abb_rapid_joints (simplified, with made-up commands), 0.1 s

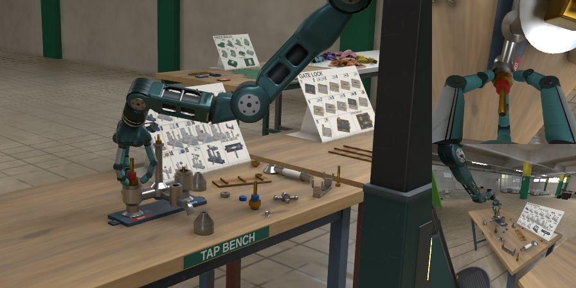R joints -40 34 66 -33 -77 -123, 518 290 973, 0 0 -100, -96 28 0, 39, tips 0 -28 152, 23 14 152, -24 14 152. Torso joints 825. Base. Camera -799 1283 1465, 69 -68 -24, -70 -71 1
MoveAbsJ [-40.0,33.6,66.1,-33.4,-76.9,-122.8], v10, fine, tool0;
g_MoveTo 38.9;
Set_thumb [0.0,-28.1,152.2];
Set_index [23.5,13.6,152.0];
Set_middle [-24.2,14.0,151.8];
Set_torso [825.1];
Set_base [0.0,0.0,0.0];

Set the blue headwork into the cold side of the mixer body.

g_MoveTo 42.1;
Set_thumb [0.0,-30.1,152.2];
Set_index [25.0,14.0,152.0];
Set_middle [-25.6,14.6,151.8];
